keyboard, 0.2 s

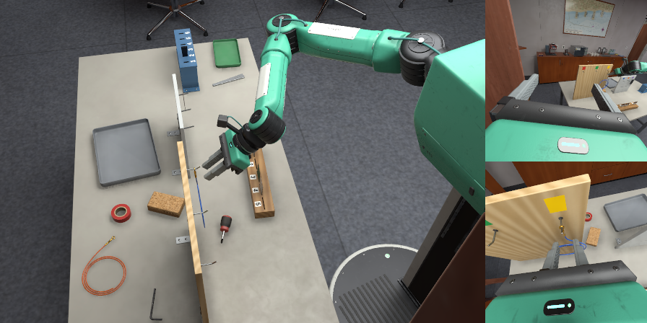R -93 1014 810, -73 67 -14, -19 0 98, 28. L 421 785 278, -99 7 14, 14 8 99, 110. Base. Camera 1348, 0 77 64, 100 0 0

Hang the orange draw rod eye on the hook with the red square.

R> d18 r8 w25 k1 e1 l1 L> d1
